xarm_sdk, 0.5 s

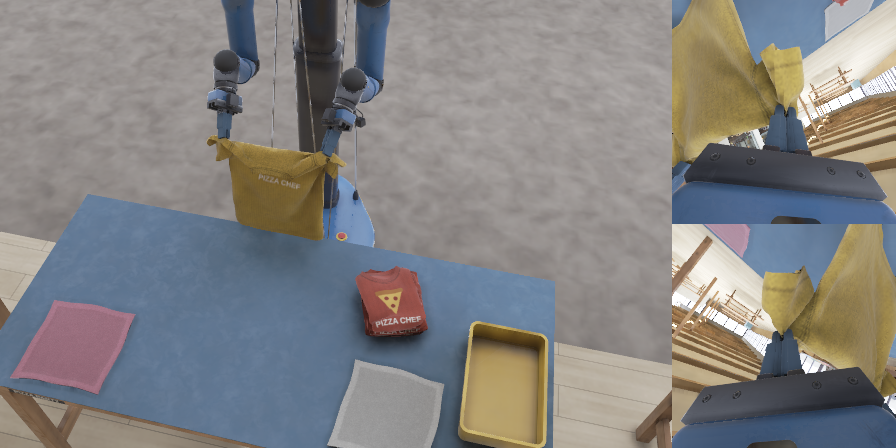R 489 -144 383, 83 17 -53, -51 60 -61, 3. L 492 166 384, 83 -18 -53, 50 67 55, 4. Base. Camera 1827 459 1691, -63 -12 -77, -21 98 1
right.set_servo_cartesian([489.0, -143.8, 382.8, -130.8, 35.9, -105.3])
right.set_gripper_position(29)
left.set_servo_cartesian([491.7, 166.1, 383.7, 134.3, 40.3, 110.1])
left.set_gripper_position(35)
base.move(0.0, 0.0, 0.0)

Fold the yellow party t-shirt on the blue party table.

right.set_servo_cartesian([473.7, -148.7, 369.2, -130.8, 35.8, -105.4])
right.set_gripper_position(21)
left.set_servo_cartesian([476.0, 166.6, 369.1, 134.2, 40.2, 110.1])
left.set_gripper_position(14)
base.move(0.2, 0.0, 0.0)
